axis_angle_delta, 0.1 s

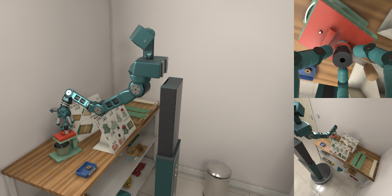R 641 6 1061, 0 -1 -100, -32 -95 1, 37, tips 0 -27 152, 23 13 152, -23 13 152. Base. Camera -343 1187 1861, 28 -89 -37, -95 -31 2

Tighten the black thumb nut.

position: 0.0 0.0 0.1; rotation: 0.02 0.01 1.00 24.0; gripper: 3.9; thumb: 0.0 0.0 0.0; index: 0.1 0.1 0.0; middle: -0.1 0.1 0.1
